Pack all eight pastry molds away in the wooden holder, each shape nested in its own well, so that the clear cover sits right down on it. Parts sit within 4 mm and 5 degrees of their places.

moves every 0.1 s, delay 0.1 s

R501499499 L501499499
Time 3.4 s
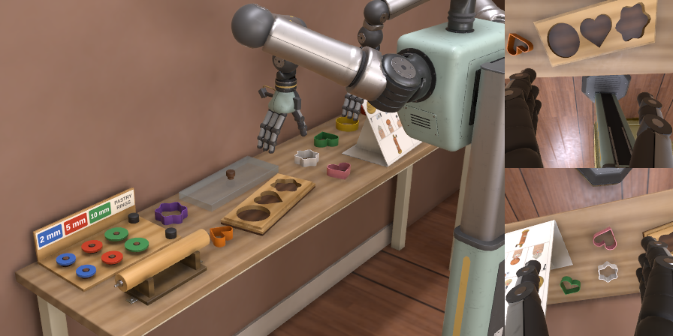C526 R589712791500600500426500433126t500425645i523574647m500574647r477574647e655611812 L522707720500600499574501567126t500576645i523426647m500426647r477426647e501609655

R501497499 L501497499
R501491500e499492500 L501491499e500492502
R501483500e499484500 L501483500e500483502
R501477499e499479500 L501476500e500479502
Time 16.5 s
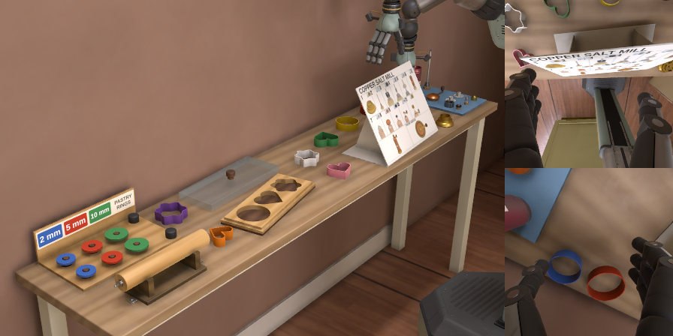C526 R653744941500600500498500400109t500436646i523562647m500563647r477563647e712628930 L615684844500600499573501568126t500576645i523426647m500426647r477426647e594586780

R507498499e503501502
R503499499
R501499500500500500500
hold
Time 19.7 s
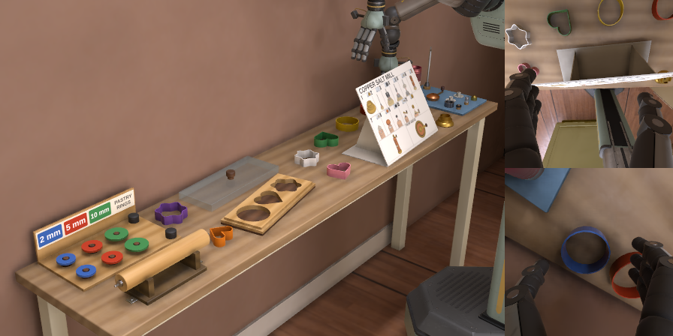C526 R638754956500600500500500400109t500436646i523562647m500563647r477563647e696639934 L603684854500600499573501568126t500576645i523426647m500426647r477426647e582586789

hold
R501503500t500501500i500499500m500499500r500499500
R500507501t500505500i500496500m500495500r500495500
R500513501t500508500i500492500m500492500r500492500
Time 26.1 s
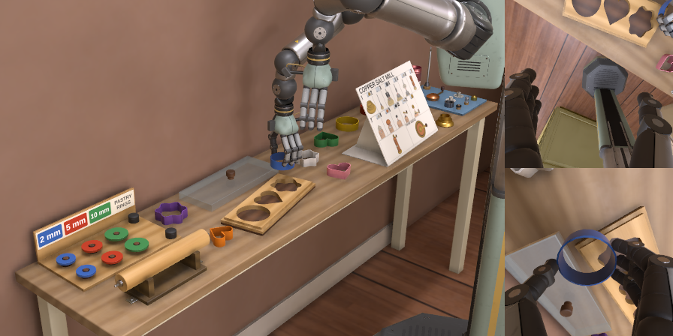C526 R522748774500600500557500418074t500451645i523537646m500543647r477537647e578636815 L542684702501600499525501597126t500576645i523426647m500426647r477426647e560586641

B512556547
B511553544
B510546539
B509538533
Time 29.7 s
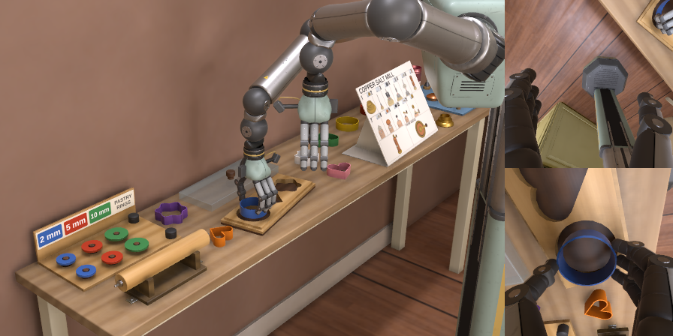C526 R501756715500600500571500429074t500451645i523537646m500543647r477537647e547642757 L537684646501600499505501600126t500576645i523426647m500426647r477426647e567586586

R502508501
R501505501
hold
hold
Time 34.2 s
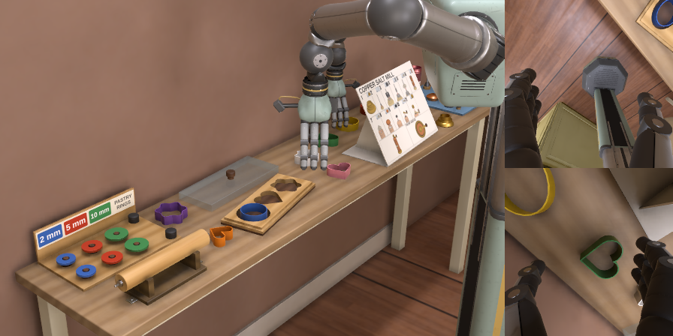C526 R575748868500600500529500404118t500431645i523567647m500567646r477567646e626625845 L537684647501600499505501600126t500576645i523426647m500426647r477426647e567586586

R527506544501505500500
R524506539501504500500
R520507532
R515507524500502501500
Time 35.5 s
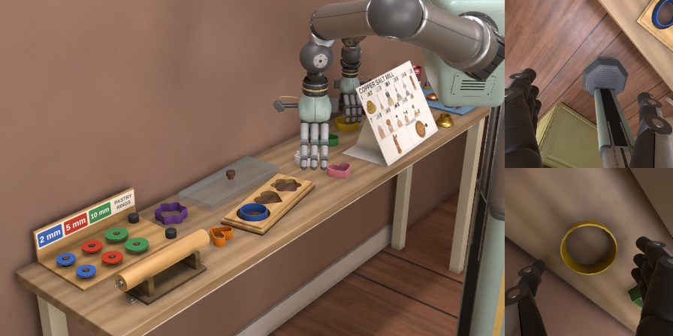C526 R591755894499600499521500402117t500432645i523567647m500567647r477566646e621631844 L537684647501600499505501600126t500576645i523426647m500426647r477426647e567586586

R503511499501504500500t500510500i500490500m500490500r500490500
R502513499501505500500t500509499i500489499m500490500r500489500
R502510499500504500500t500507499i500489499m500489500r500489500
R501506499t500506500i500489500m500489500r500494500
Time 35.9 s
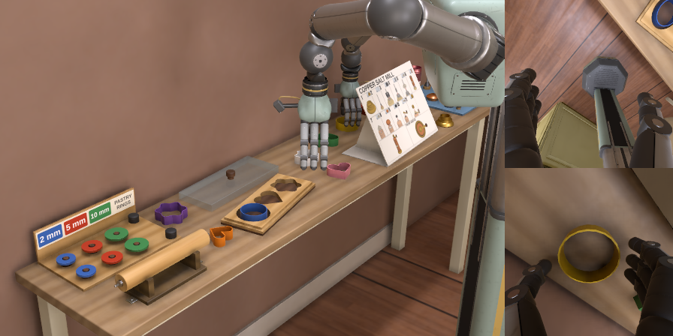C526 R592759895500600500516500401096t500442645i523556647m500555647r477555646e618634843 L537684647501600499505501600126t500576645i523426647m500426647r477426647e567586586

Rt500506500i500495500m500495500r500494500
R501500499t500507500i500495500m500499500r500495500
Rt500499500i500499500m500498500r500498500
Rt500502501i500497500m500494500r500498500
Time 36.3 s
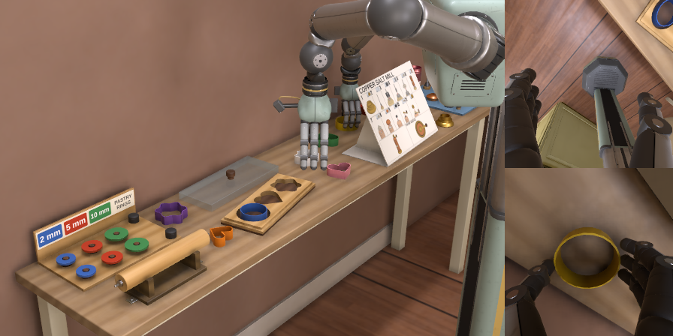C526 R592761895500600500514500401085t500446645i523547646m500549646r477547646e617636842 L537684647501600499505501600126t500576645i523426647m500426647r477426647e567586586

Rt500506501i500496500m500491500r500496500
Rt500508501m500493500
Rt500513500i500492500m500489500r500492500
Ri500493500m500488500
Rt500513500i500493500m500487500r500492500
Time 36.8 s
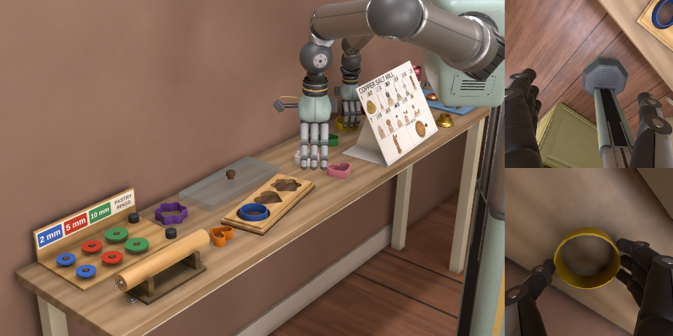C526 R592761895500600500514500401083t500447645i523542646m500547646r477543646e617636842 L537684647501600499505501600126t500576645i523426647m500426647r477426647e567586586

Ri500495500r500493500
R500498499t500511500i500496500m500489500r500495500
R500493499t500510500i500497500m500490500
R500487499t500509500r500496500
R498477495i500498500
R494471486t500509500m500491500
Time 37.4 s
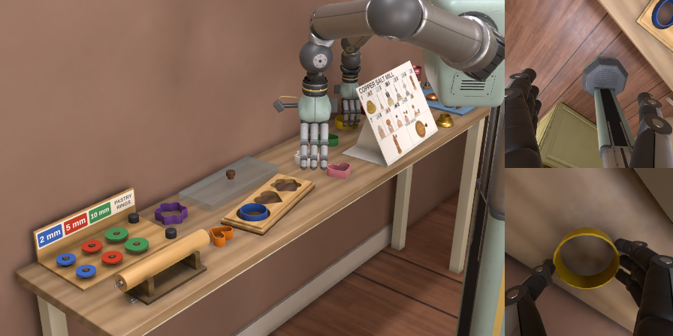C526 R592759895500600500514500401083t500446645i523541647m500547647r477542647e619634843 L536684647501600499505501600126t500576645i523426647m500426647r477426647e567586586

R486476472500499500500r500497500
R478487459t500508500
R473494453500499500500
R471497451
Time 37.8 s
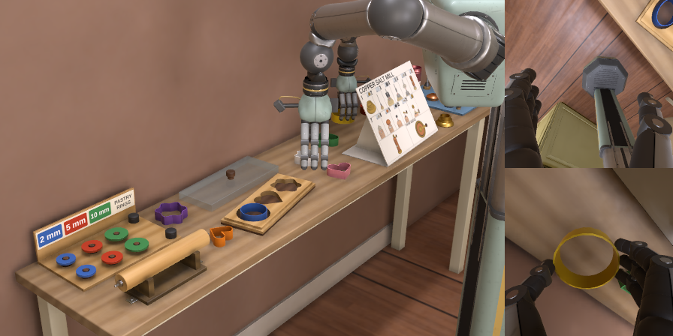C526 R586750884500600500515500401083t500446645i523541647m500547647r477542647e626627845 L537684647500600499505501600126t500576645i523426647m500426647r477426647e567586586

R473498453500499500500
R473499451
R473498451
R473498451499499500500
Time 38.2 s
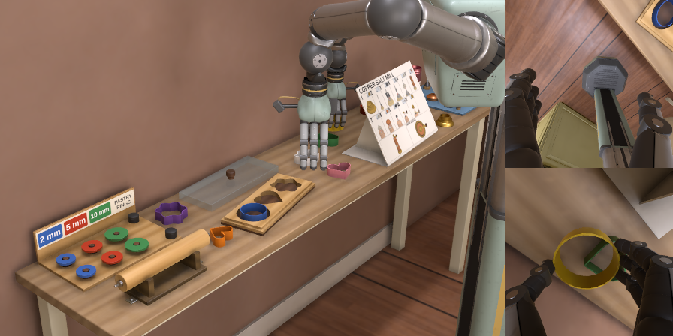C526 R573750863500600500516500401083t500446645i523541647m500547647r477542647e625626845 L536684647501600499505501600126t500576645i523426647m500426647r477426647e567586586

R473498451
R473498451500499500500
R474498451500499500500e470504494
R474498452500499500500
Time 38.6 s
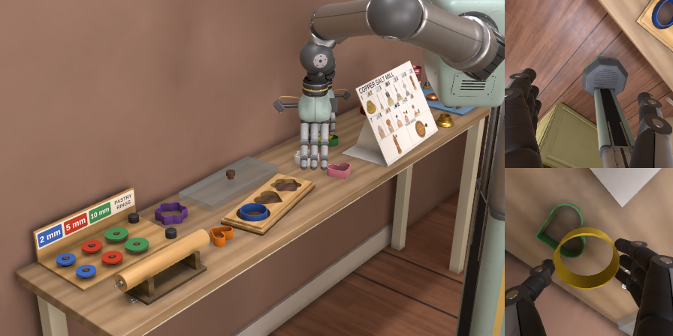C526 R561749843500600500517500402083t500446645i523541647m500547647r477542647e617628843 L537684647501600499505501600126t500576645i523426647m500426647r477426647e567586586

R475498452500499500500
R476498451500499500500
R476498451
R477498451500499500500e463505484
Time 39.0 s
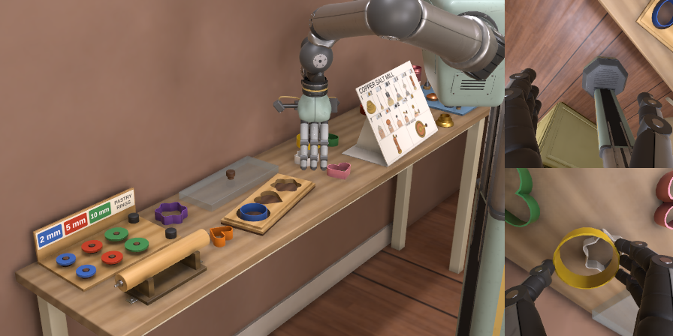C526 R547749819500600500519500402083t500446645i523541647m500547647r477542647e601631839 L537684647501600499505501600126t500576645i523426647m500426647r477426647e566586586

R476498449
R476498450500499500500
R478499450500499500500
R478498450500499500500
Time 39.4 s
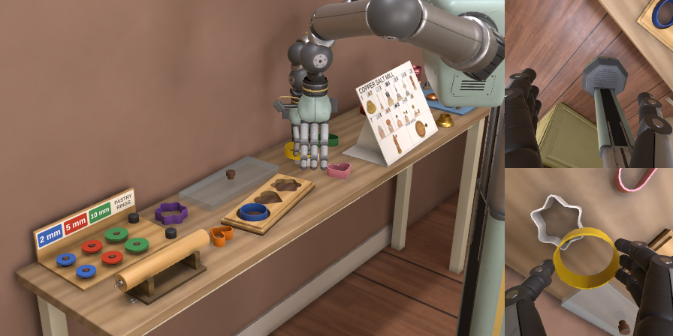C526 R536749798500600500520500402083t500446645i523541647m500547647r477542647e585634830 L537684647501600499505501600126t500576645i523426647m500426647r477426647e567586586

R478498450e463507470
R479498450500499500500e464504468
R478498449
R480498449500499500500
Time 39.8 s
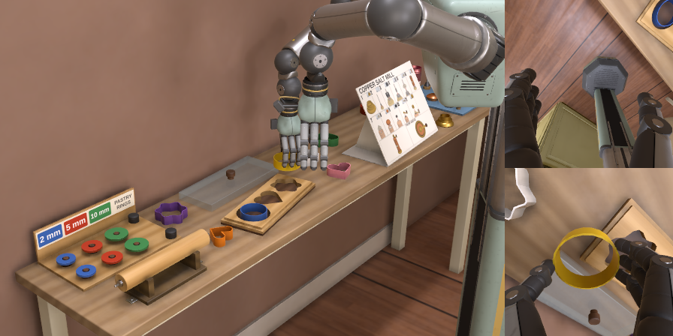C526 R527749779500600500521500402083t500446645i523541647m500547647r477542647e573636820 L537684647501600499505501600126t500576645i523426647m500426647r477426647e567586586

R481498449
R481498449500499501500
R480498449
R480498449500499500500
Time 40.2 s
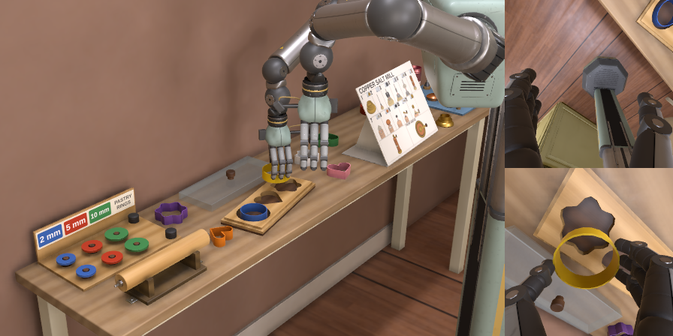C526 R518749756500600500522500403083t500446645i523541647m500547647r477542647e560639804 L537684647501600499505501600126t500576645i523426647m500426647r477426647e567586586

R481499450500499500500e478503449
R480498449500499501500
R481498452500499501500
R484500456
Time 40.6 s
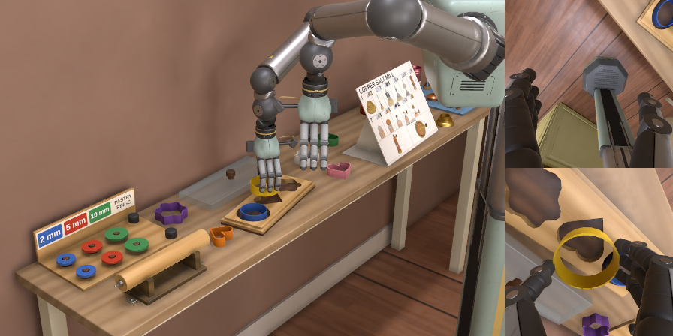C526 R508748734500600500524500403083t500446645i523541647m500547647r477542647e551641783 L536684647500600499505501600126t500576645i523426647m500426647r477426647e567586586

R487502464
R490503473
R494504484
R498505493
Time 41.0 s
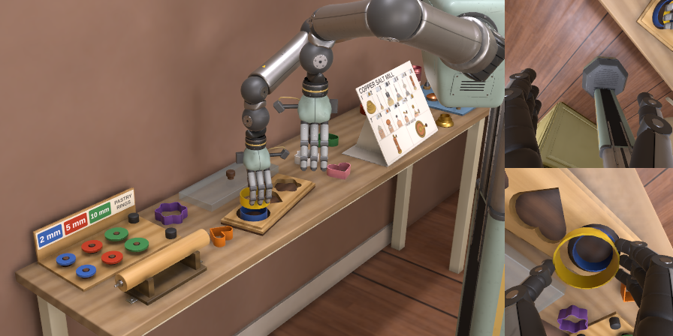C526 R502749717500600500524500403083t500446645i523541647m500547647r477542647e548643764 L537684646501600499505501600126t500576645i523426647m500426647r477426647e567586586

R500504499
hold
hold
hold
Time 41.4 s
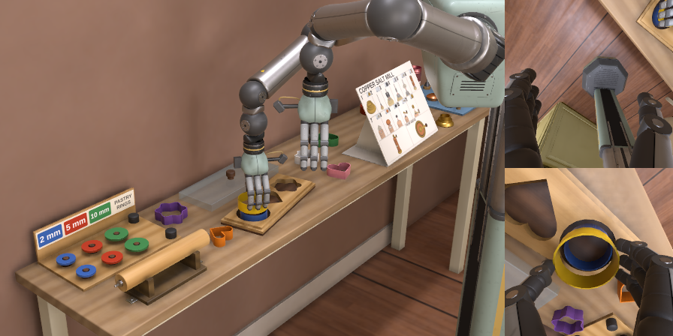C526 R501751715500600500524500403083t500446645i523541647m500547647r477542647e548644761 L537684647501600499505501600126t500576645i523426647m500426647r477426647e567586586

R502501500500499500500
R503503499
R503504499
R502505500
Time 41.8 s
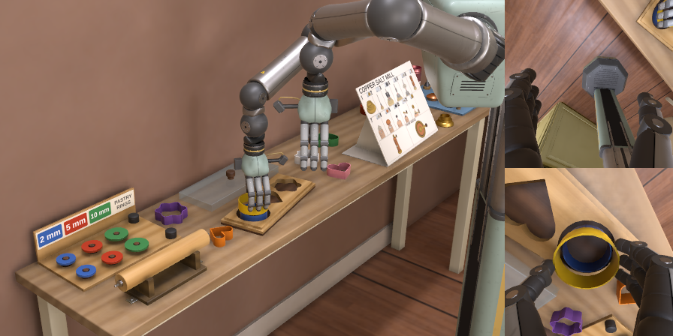C526 R501752715500600500525500403083t500446645i523541647m500547647r477542647e548645760 L537684646501600499505501600126t500576645i523426647m500426647r477426647e567586586

R501508501
R501512502
R502512501
R502511501
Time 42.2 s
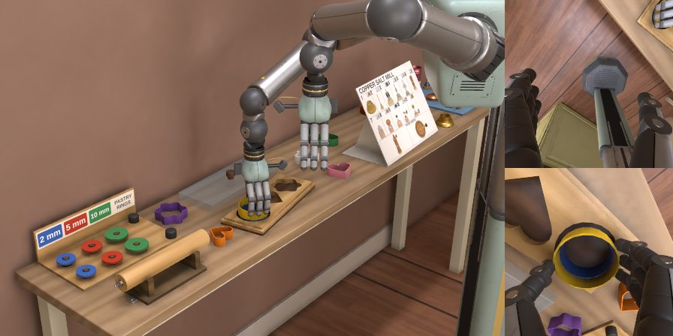C526 R501757715500600500525500403083t500446645i523541647m500547647r477542647e549647758 L537684647501600499505501600126t500576645i523426647m500426647r477426647e567586586

R501508501
R502505501
hold
hold
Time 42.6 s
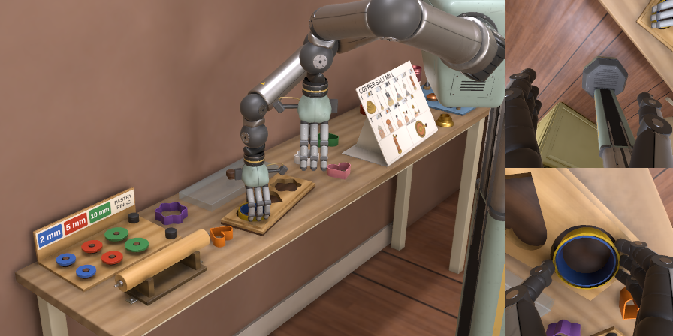C526 R501760715500600500525500403083t500446645i523541647m500547647r477542647e550650756 L537684646501600499505501600126t500576645i523426647m500426647r477426647e567586586

hold
R501500502t500504501i500499500m500496500r500498500
R500501502t500499500i500499500m500499500r500499500
R501500502i500501500m500501500r500501500
hold
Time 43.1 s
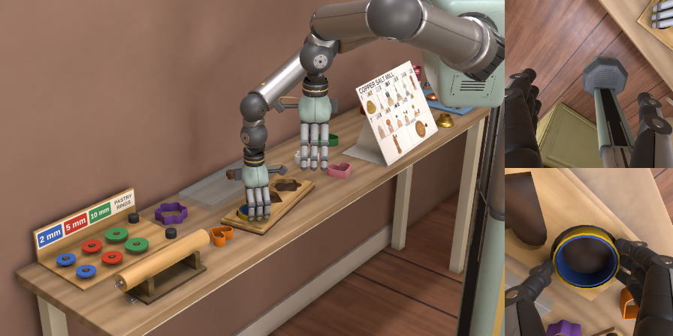C526 R501760715500600500525500403085t500445645i523541647m500547646r477542647e550650756 L537684647501600499505501600126t500576645i523426647m500426647r477426647e567586586

Rt500499500i500502500m500501500r500502500
Ri500502500m500501500r500502500
R502494501t500495500i500506500m500505500r500506500
R502487503t500494500i500513500m500508500r500514500
R505481512t500492500i500515500m500510500r500514500
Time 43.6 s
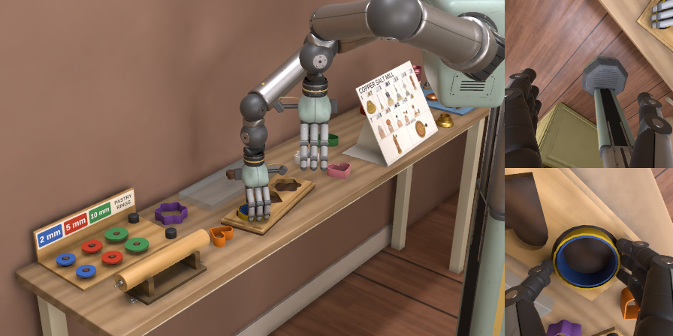C526 R501760715500600500525500403088t500443645i523544647m500549647r477545647e550649757 L536684647501600499505501600126t500576645i523426647m500426647r477426647e567586586

R509479523t500492500i500515500m500511500r500513500
R513485538500501500500t500492501i500513500m500511500r500511500e500488544
R518493549500502500500t500491501i500511500m500512500r500511500e505491551
R520498554500503499500i500509500r500509500
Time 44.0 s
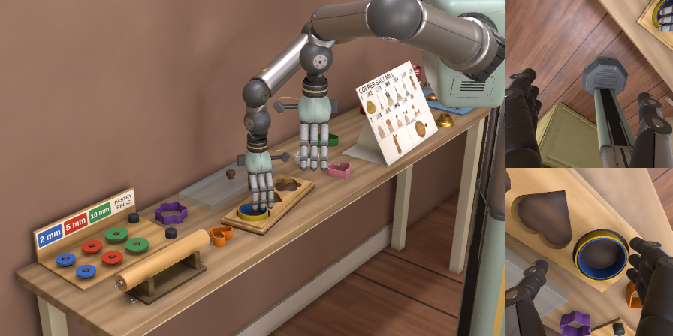C526 R505752727499600500524501403113t500433645i523564647m500564647r477564647e550643778 L537684646501600499505501600126t500576645i523426647m500426647r477426647e567586586

R519499554499503499500t500494500m500505500
R519500553500503500500t500497499
R519500552500502500500t500499499
R519500552500502500500
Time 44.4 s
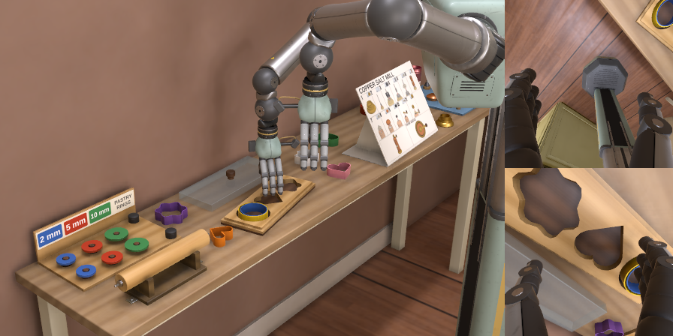C526 R512752748500600500520500402126t500427645i523571647m500571647r477571647e556642794 L537684647501600499505501600126t500576645i523426647m500426647r477426647e567586586

R519500553500503500500e522492538
R520500553500503500500
R520499552500502500500
R522500552500502499500
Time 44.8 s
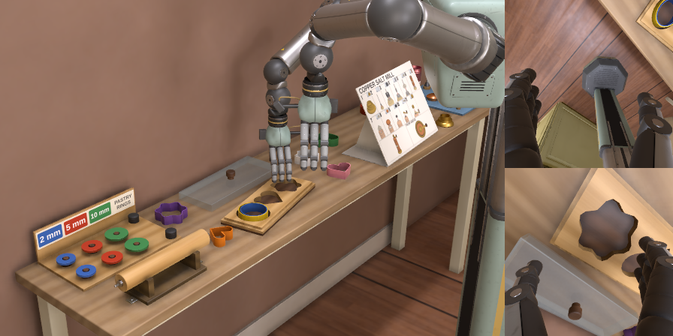C526 R521752770499600500517500401126t500427645i523571647m500571647r477571647e566639812 L537684647501600499505501600126t500576645i523426647m500426647r477426647e567586586

R522500550500503500500
R523500551500503500500
R524500549500503500500e529491524
R525500549500503500500
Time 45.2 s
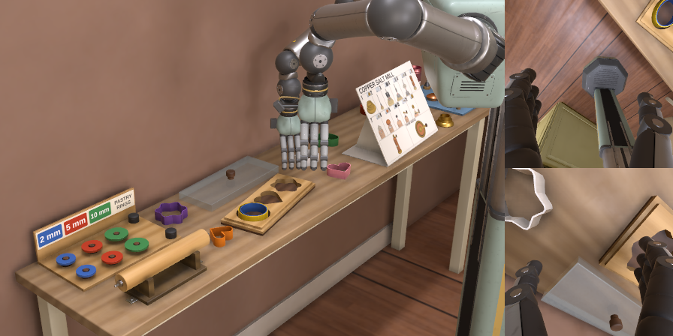C526 R530752793500600500513500401126t500427645i523571647m500571647r477571647e581637827 L537684647501600499505501600126t500576645i523426647m500426647r477426647e567586586

R526499550500503500500
R528500549500502500500
R528500548500502500500
R529500547500503500500
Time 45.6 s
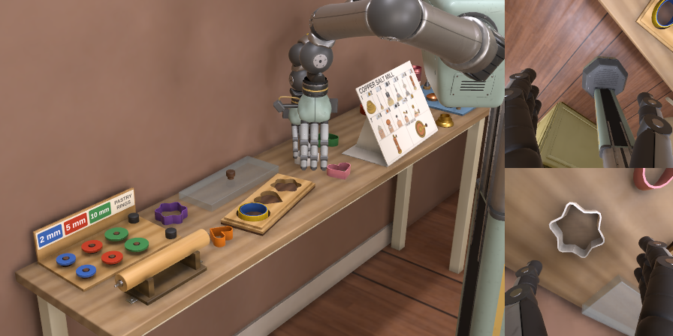C526 R541753815500600500509500400126t500427645i523571647m500571647r477571647e595633836 L537684647501600499505501600126t500576645i523426647m500426647r477426647e567586586

R530499548500503500500
R531499547500503500500
R532499546500503500500
R532500544501502500500
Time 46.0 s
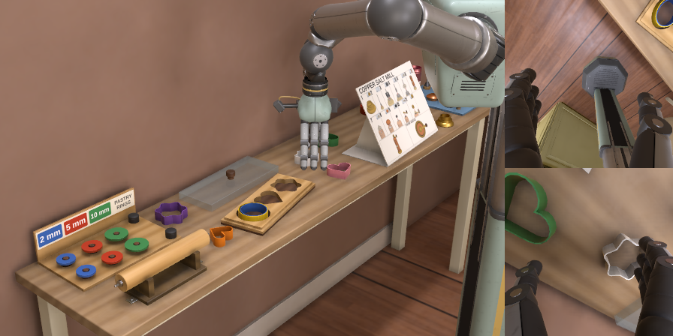C526 R554753836500600499505499400126t500427645i523571647m500571647r477571647e610630842 L537684647501600499505501600126t500576645i523426647m500426647r477426647e567586586

R532500544501502500500
R533500544500503500500
R533499543500503500500
R533499543500503501500
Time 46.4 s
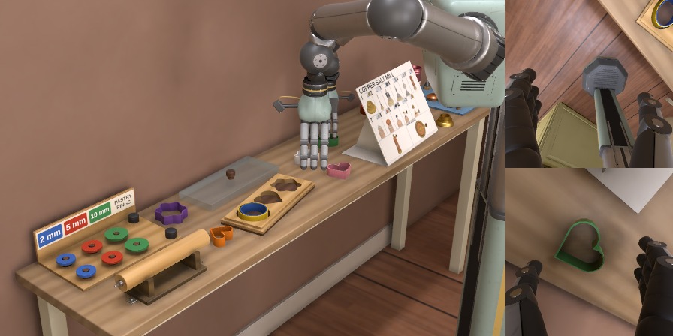C526 R569753856500600500501500400126t500427645i523571647m500571647r477571647e621628844 L537684647501600499505501600126t500576645i523426647m500426647r477426647e567586586

R534500544500503500500
R532499542501502500500
R529499539501502500500
R525499532
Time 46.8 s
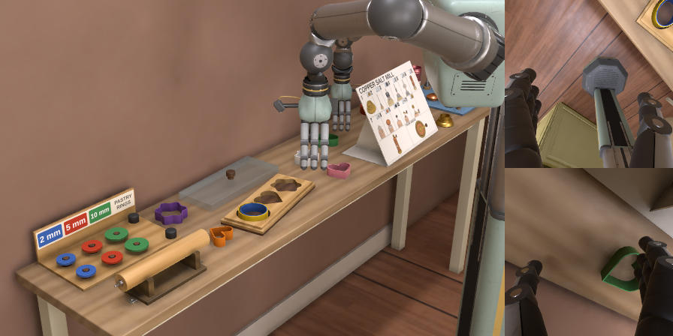C526 R583753875500600500497500400126t500427645i523571647m500571647r477571647e627627845 L537684647501600499505501600126t500576645i523426647m500426647r477426647e567586586

R520499525500501500500
R514499517
R508499510
R504499503
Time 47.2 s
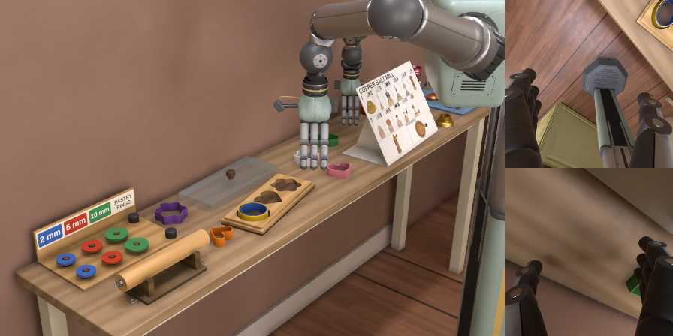C526 R592753887500600500496500400126t500427645i523571647m500571647r477571647e627628845 L537684647501600499505501600126t500576645i523426647m500426647r477426647e567586586

R502499500
hold
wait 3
R500499498
R500499497
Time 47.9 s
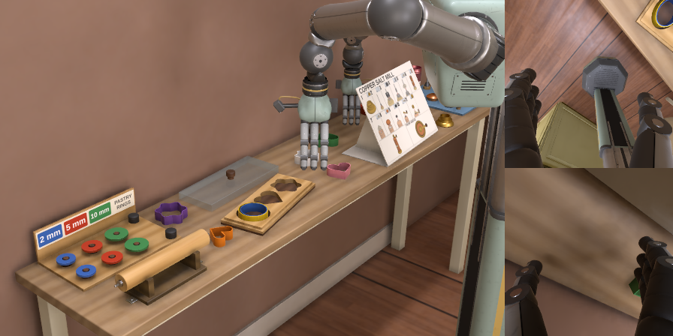C526 R593753888500600500496500400126t500427645i523571647m500571647r477571647e627628845 L537684647501600499505501600126t500576645i523426647m500426647r477426647e567586586

hold
hold
hold
B497495500
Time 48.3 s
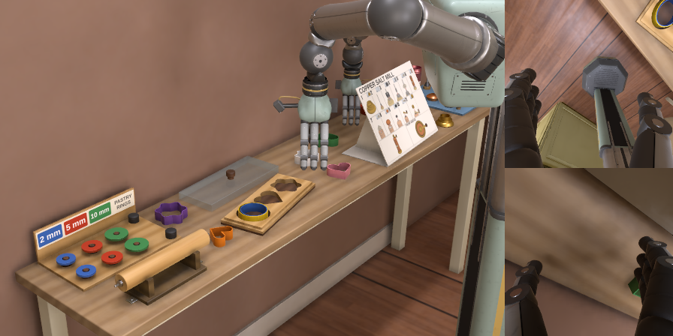C526 R592753887500600500496500400126t500427645i523571647m500571647r477571647e628628845 L537684647501600499505501600126t500576645i523426647m500426647r477426647e567586586

B491484500
B484472501
B478462501
B473454500
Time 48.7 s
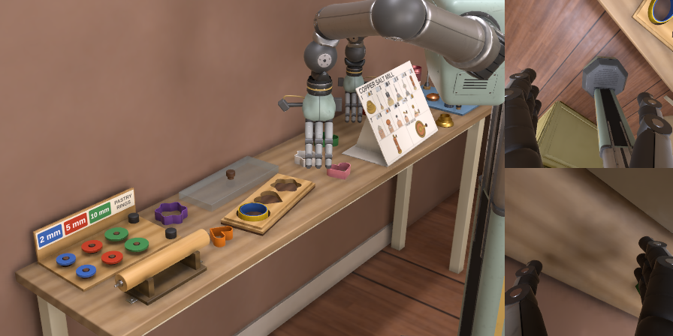C526 R596752894501600500496500400126t500427645i523571647m500571647r477571647e631628851 L541684653501600500505500600126t500576645i523426647m500426647r477426647e571586592

R502501503 B469448499
B468447500
B470449501
B473453501
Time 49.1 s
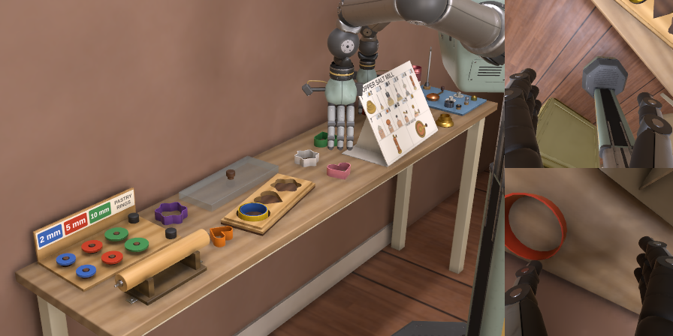C526 R614754920500600499496499400126t500427645i523571647m500571647r477571647e648628877 L559683680500600499505501600126t500576645i523426647m500426647r477426647e588586618

B476458500
B481468500
B488480500
B495491500
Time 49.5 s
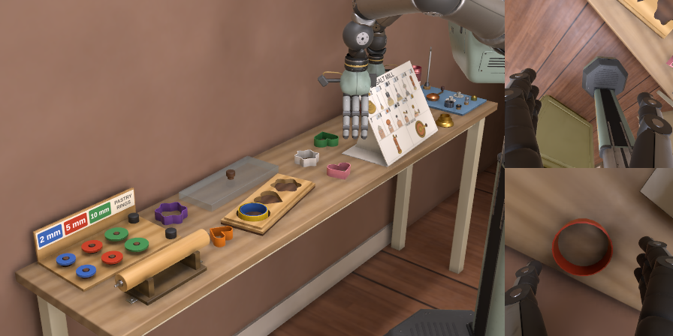C526 R622754933500600499496500400126t500427645i523571647m500571647r477571647e656628889 L567684693500600499505501600126t500576645i523426647m500426647r477426647e596586630

hold
hold
L500500498
hold
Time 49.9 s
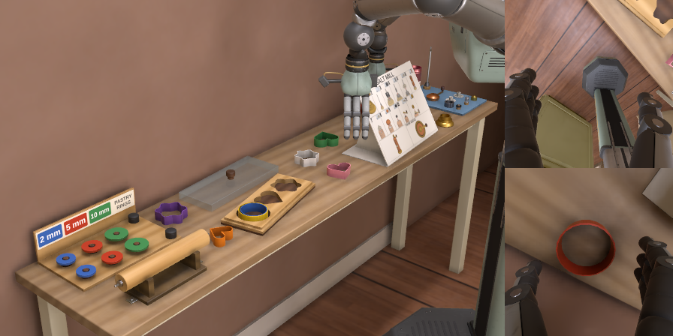C526 R622753933500600500496500400126t500427645i523571647m500571647r477571647e658628891 L567684692501600499505501600126t500576645i523426647m500426647r477426647e598586632

hold
hold
hold
hold
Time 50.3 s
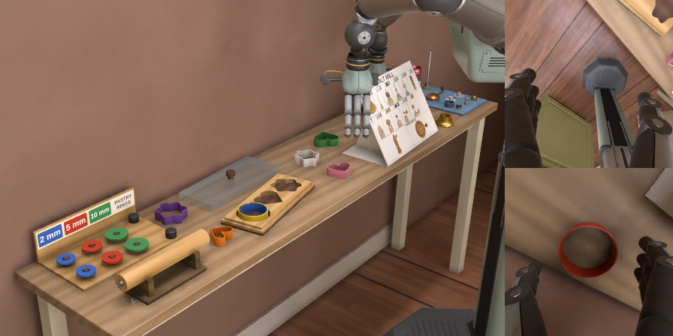C526 R623753934500600500496500400126t500427645i523571647m500571647r477571647e658628891 L568684694500600499505501600126t500576645i523426647m500426647r477426647e598586632

hold
R500503499500499500500t500502500m500499500
R499508500500498500500t500506500i500496500m500495500r500496500
R499513500500497500500t500509500i500492500m500492500r500493500
